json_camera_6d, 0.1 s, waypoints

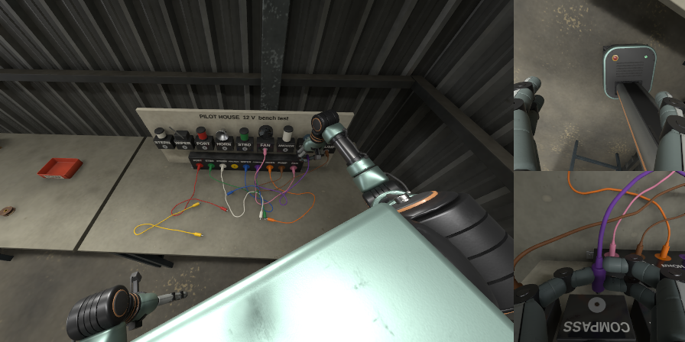R 237 -54 806, -1 52 86, -100 4 -4, 7, tips 0 -13 129, 12 11 131, -12 11 131. L -302 413 524, 1 59 80, 93 -29 20, 126, tips 0 75 145, 12 -74 147, -12 -74 147. Base. Head -26 53. Camera 798, 0 -60 -80
{"right": {"position": [0.237, -0.054, 0.806], "rotation": [0.054, 0.855, -0.516, -0.998, 0.040, -0.037], "gripper": 0.007, "thumb": [0.000, -0.013, 0.129], "index": [0.012, 0.011, 0.131], "middle": [-0.012, 0.011, 0.131]}, "left": {"position": [-0.302, 0.413, 0.524], "rotation": [-0.356, -0.749, 0.559, 0.934, -0.294, 0.201], "gripper": 0.126, "thumb": [0.000, 0.075, 0.145], "index": [0.012, -0.074, 0.147], "middle": [-0.012, -0.074, 0.147]}, "base": [0.000, 0.000, 0.000], "head": [-0.451, 0.931]}

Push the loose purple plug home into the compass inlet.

{"right": {"position": [0.239, -0.060, 0.817], "rotation": [0.044, 0.859, -0.510, -0.999, 0.034, -0.030], "gripper": 0.000, "thumb": [0.000, 0.004, 0.117], "index": [0.012, -0.004, 0.121], "middle": [-0.012, -0.005, 0.121]}, "left": {"position": [-0.302, 0.414, 0.524], "rotation": [-0.358, -0.745, 0.563, 0.933, -0.294, 0.205], "gripper": 0.126, "thumb": [0.000, 0.075, 0.145], "index": [0.012, -0.074, 0.147], "middle": [-0.012, -0.074, 0.147]}, "base": [0.000, 0.000, 0.000], "head": [-0.446, 0.929]}
